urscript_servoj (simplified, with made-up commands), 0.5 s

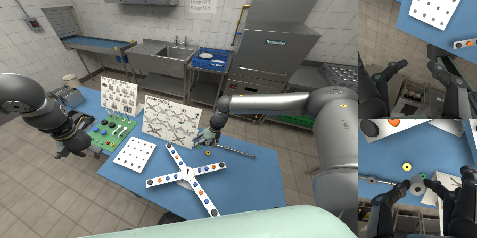R joints 91 45 -114 104 -64 -3 64, 497 -226 142, 1 7 -100, 11 99 7, 21, tips 0 -21 145, 23 85 142, 0 18 146, -23 85 142. L joints 135 60 -128 135 -81 14 -122, 391 319 334, 2 9 -100, -18 -98 -9, 38, tips 0 29 145, 23 -102 129, 0 -27 146, -23 -102 130. Torso joints 914. Base. Head -7 47. Camera 134 -9 780, 68 -8 -73, -12 -99 0
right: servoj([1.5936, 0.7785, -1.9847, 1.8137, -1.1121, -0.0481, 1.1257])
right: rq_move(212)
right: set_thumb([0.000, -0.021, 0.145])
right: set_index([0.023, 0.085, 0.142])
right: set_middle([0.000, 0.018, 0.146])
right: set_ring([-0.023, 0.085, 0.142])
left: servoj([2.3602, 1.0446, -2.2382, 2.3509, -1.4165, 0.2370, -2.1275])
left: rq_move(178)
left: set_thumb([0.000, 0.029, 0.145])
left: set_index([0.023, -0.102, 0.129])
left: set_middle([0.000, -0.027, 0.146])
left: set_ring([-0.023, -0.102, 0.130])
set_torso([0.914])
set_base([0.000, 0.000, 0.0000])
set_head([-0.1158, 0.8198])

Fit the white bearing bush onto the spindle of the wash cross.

right: servoj([1.6727, 0.6338, -1.9622, 2.1133, -1.1843, -0.0526, 1.0486])
right: rq_move(242)
right: set_thumb([0.000, -0.012, 0.142])
right: set_index([0.023, 0.079, 0.145])
right: set_middle([0.000, 0.003, 0.141])
right: set_ring([-0.023, 0.079, 0.145])
left: servoj([2.3588, 1.0459, -2.2325, 2.3505, -1.4205, 0.2387, -2.1281])
left: set_ring([-0.023, -0.103, 0.129])
set_torso([0.913])
set_base([0.000, 0.000, -0.0003])
